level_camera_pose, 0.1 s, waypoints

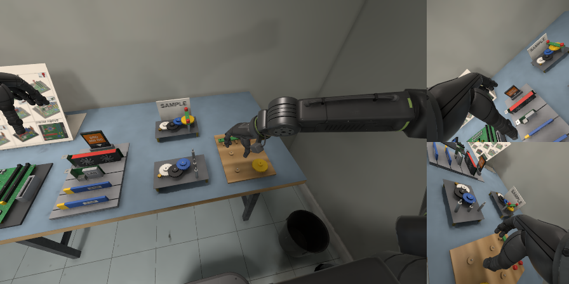R 75 413 353, 0 100 0, -72 0 70, 53, tips 12 6 105, 20 72 105, 5 73 106, -8 34 55, -18 32 49. L -391 229 294, 0 100 0, 21 0 -98, 81, tips 13 10 103, 18 -89 104, 3 -90 105, -11 -90 102, -24 -88 86. Base. Head -12 47. Camera 532, 0 73 68, 100 0 0
R519603338500600500428500570053t500500500i500500500m500500500r500500500l500500500 L402557323500600500521500402081t500500500i500500500m500500500r500500500l500500500 B500500500 E500500

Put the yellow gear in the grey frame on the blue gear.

R534605339500600500428500570054t500499500m500501500l500501501 L402557324500600500521500402081 E501499
